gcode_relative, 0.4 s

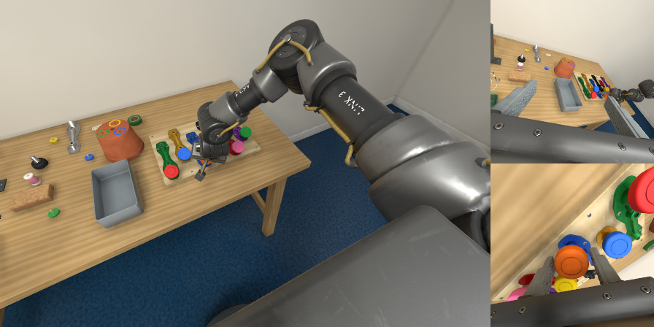R 648 -133 54, 57 2 -82, 39 88 29, 57. L 414 412 350, 84 -44 -31, -37 -89 25, 110. Base. Camera 120 -34 627, 59 -29 -76, -44 -90 0

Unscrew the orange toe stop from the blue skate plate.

T1 G91 G1 X-0.4 Y0.8 Z0.4 A6.6 B0.6 C-9.4 S57.8
